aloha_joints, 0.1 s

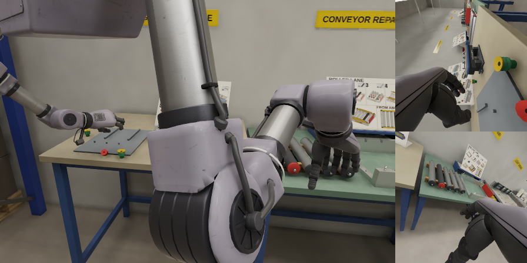R joints -15 22 125 14 -71 13, 400 -340 166, 0 0 -100, 100 0 0, 96, tips 15 -12 123, 26 105 124, 5 106 125, -16 106 122, -40 102 103. L joints -50 45 92 -119 -34 115, 275 467 103, 60 57 -57, -79 53 -31, 37, tips 15 -21 124, 23 -73 126, 5 -74 125, -11 -40 66, -27 -38 59. Torso joints 632. Base. Camera -162 -480 444, 67 66 -33, 71 -70 2
[-0.865, 0.790, 1.607, -2.068, -0.588, 2.010, 0.39, 0.015, -0.021, 0.124, 0.023, -0.073, 0.126, 0.005, -0.074, 0.125, -0.011, -0.040, 0.066, -0.027, -0.038, 0.059, -0.263, 0.382, 2.176, 0.250, -1.238, 0.223, 1.00, 0.015, -0.012, 0.123, 0.026, 0.105, 0.124, 0.005, 0.106, 0.125, -0.016, 0.106, 0.122, -0.040, 0.102, 0.103, 0.632, 0.000, 0.000, 0.000]

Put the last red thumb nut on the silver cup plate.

[-0.932, 0.808, 1.602, -2.241, -0.506, 2.191, 0.38, 0.015, -0.021, 0.124, 0.023, -0.073, 0.126, 0.005, -0.074, 0.125, -0.012, -0.041, 0.066, -0.027, -0.038, 0.058, -0.263, 0.381, 2.176, 0.249, -1.237, 0.222, 1.00, 0.015, -0.012, 0.123, 0.026, 0.105, 0.124, 0.005, 0.106, 0.125, -0.016, 0.106, 0.122, -0.040, 0.102, 0.103, 0.633, 0.000, 0.000, 0.000]
